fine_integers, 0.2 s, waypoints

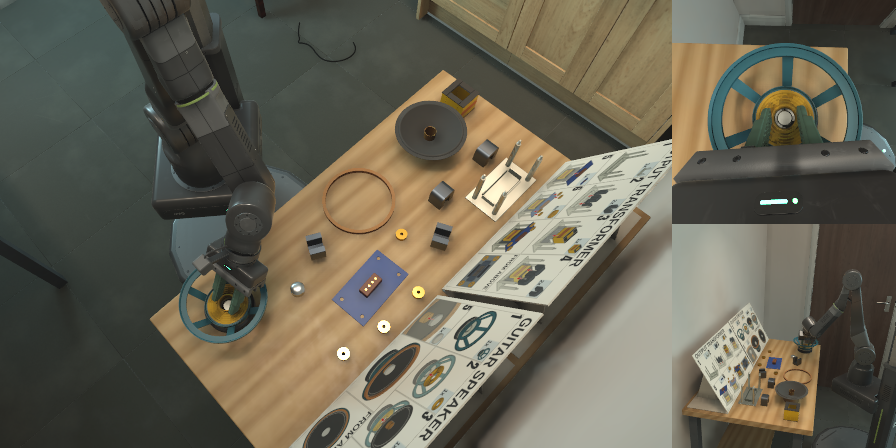R 451 85 53, 42 -37 -83, -67 -74 0, 33. Camera 747 310 996, -42 0 -91, 7 100 -4
45086,8542,5301,26309,-10124,8044,3302

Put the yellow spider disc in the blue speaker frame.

45060,8528,5274,26311,-10135,8045,4401
